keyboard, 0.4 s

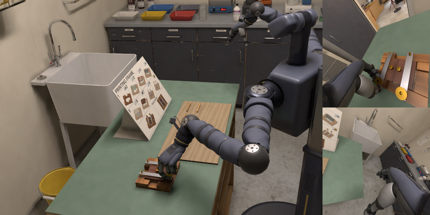R 364 673 1830, 0 100 0, -66 0 76, 96, tips 15 -12 123, 21 106 124, 4 106 125, -13 107 122, -28 104 102. L -45 907 1063, 0 100 0, 85 1 53, 17, tips 14 -30 124, 23 -64 125, 6 -62 126, -10 -43 56, -22 -42 51. Base. Camera 966, -4 50 87, 100 8 0

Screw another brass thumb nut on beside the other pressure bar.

L> f1 w1 e28 l1 x15 thumb 2 0 -1 middle 0 0 -1
